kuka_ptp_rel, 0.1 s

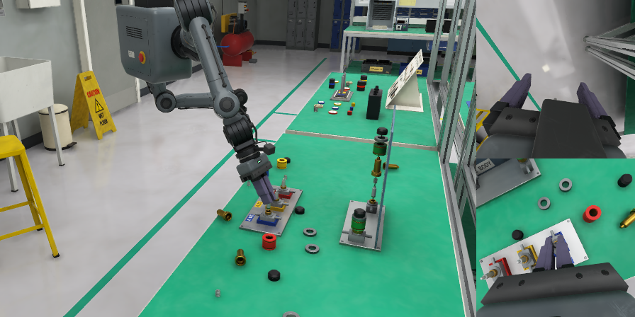R joints 48 135 -129 98 6 0 -47, -99 -794 882, 15 -49 -86, -96 -29 0, 10. L joints 12 -6 -24 82 -6 -95 31, 461 41 704, 0 0 -100, 0 -100 0, 94. Torso joints 393. Base. Camera -853 -1607 1468, 57 72 -39, 78 -62 0

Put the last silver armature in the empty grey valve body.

R: PTP_REL {A1 0.57, A2 -0.45, A3 -0.63, A4 -0.32, A5 0.22, A6 -0.27, A7 -0.08}
R: GRIP(0.3)
